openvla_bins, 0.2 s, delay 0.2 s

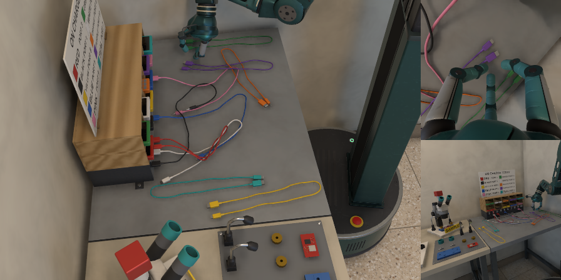R -50 -289 1524, -25 54 81, -22 -84 49, 23, tips 0 -15 153, 26 15 152, -12 7 152. Base. Camera 1058, -6 -62 -78

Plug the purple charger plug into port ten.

125 135 133 122 142 116 40 128 128 128 128 128 128 128 128 128 128 128 128
